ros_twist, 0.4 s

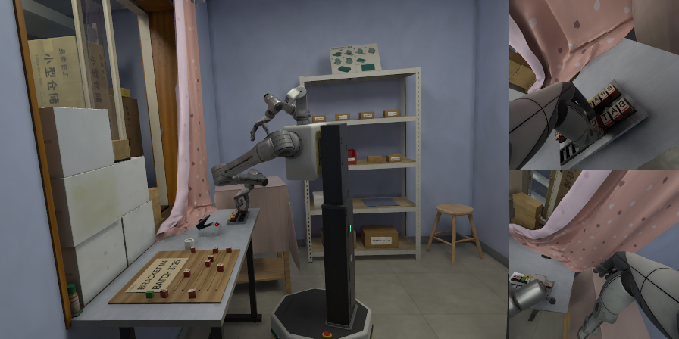R 407 -242 483, 0 0 -100, 100 0 0, 104, tips 9 -10 133, 25 112 135, 7 113 135, -11 113 131. L 493 -88 47, -14 7 -99, -94 -32 11, 8, tips 16 -34 134, 17 -67 135, 7 -49 68, -12 -47 60. Base. Camera -475 1725 598, 43 -89 -14, -90 -42 -7

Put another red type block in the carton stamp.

right_twist: {linear: {x: 0.000, y: -0.002, z: 0.000}, angular: {x: 0.00, y: 0.00, z: 0.00}}
right_gripper: {position: 0.104}
right_thumb: {thumb_x: 0.000, thumb_y: 0.000, thumb_z: 0.000}
right_index: {index_x: 0.000, index_y: 0.000, index_z: 0.000}
right_middle: {middle_x: 0.000, middle_y: 0.000, middle_z: 0.000}
right_ring: {ring_x: 0.000, ring_y: 0.000, ring_z: 0.000}
left_twist: {linear: {x: -0.004, y: -0.011, z: -0.011}, angular: {x: 0.33, y: -0.16, z: 0.00}}
left_gripper: {position: 0.000}
left_thumb: {thumb_x: 0.000, thumb_y: 0.000, thumb_z: -0.002}
left_index: {index_x: 0.000, index_y: 0.000, index_z: 0.000}
left_middle: {middle_x: 0.000, middle_y: 0.000, middle_z: 0.000}
left_ring: {ring_x: 0.000, ring_y: 0.000, ring_z: 0.000}
cmd_vel: {linear: {x: 0.000, y: 0.000}, angular: {z: 0.000}}
